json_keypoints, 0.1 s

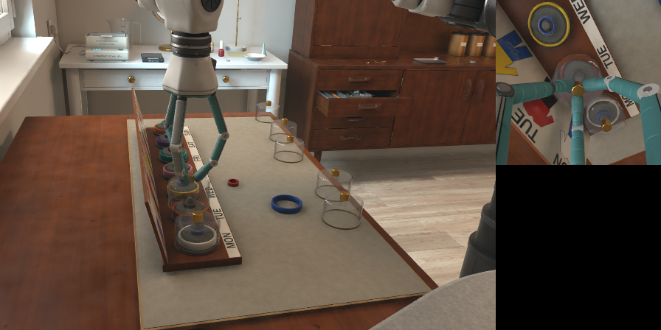R 701 -219 100, 0 0 -100, -20 98 0, 11, tips 0 -12 198, 10 6 198, -10 5 198. Base. Camera 1024 429 438, -52 -76 -40, -84 54 6
{"arm": {"points": [700.4, -218.8, 220.4, 703.6, -234.4, 100.5, 697.5, -204.2, 100.3], "thumb": [0.0, -12.3, 198.1], "index": [10.4, 5.9, 198.0], "middle": [-10.2, 4.7, 198.5]}, "base": [0.0, 0.0, 0.000]}

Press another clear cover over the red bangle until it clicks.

{"arm": {"points": [700.2, -218.0, 201.9, 702.4, -228.2, 82.0, 698.4, -208.6, 81.9], "thumb": [0.0, -3.8, 195.3], "index": [-0.4, -1.0, 193.9], "middle": [1.0, -2.6, 194.0]}}
